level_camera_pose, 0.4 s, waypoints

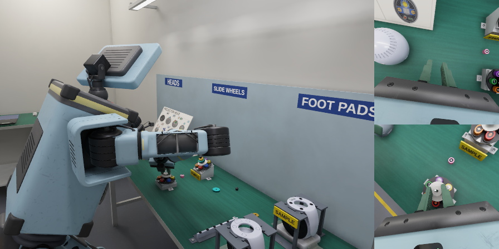R -98 506 1073, 10 81 57, 99 0 -17, 23. L -195 484 1296, 45 87 21, 43 0 -90, 23. Base. Camera 578, 0 24 97, 100 -1 0
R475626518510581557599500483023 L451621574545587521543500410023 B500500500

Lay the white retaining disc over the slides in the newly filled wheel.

R475629518510581557599500483017
